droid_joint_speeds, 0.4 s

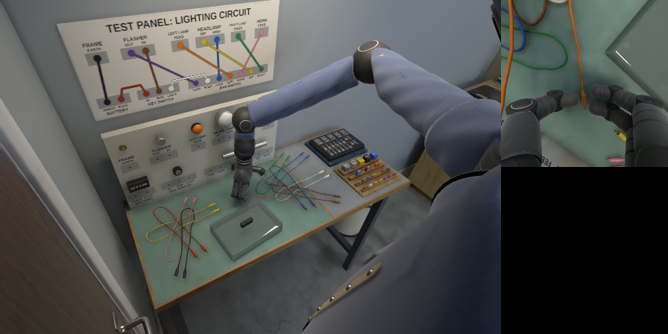R joints 87 38 -116 96 -62 -6 23, 750 -247 21, 1 0 -100, -56 83 0, 15, tips 0 -19 159, 15 18 160, -15 18 160. Torso joints 878. Base. Camera 110 247 912, 57 -47 -68, -62 -79 3

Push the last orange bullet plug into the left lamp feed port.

[-0.06, -0.02, 0.00, -0.05, 0.04, -0.03, -0.03, 0.90, 0.000, 0.000, 0.000, 0.000, 0.000, 0.000, 0.000, 0.000, 0.000, 0.000, 0.000, 0.000, 0.000]
